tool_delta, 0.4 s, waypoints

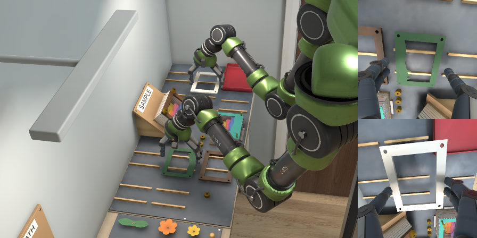R 27 1047 1492, -1 100 1, 97 1 -23, 104, tips 0 -60 145, 12 61 147, -12 61 147. L -81 1084 1119, 0 100 0, -97 0 24, 112, tips 0 65 145, 12 -64 147, -12 -65 147. Base. Camera 1128, -5 63 77, 100 8 0

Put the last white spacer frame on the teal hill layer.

R361608477499499500486t500506501i500495501m500495501 L500500500500500500501t500500500i500500500m500500500 B500500500
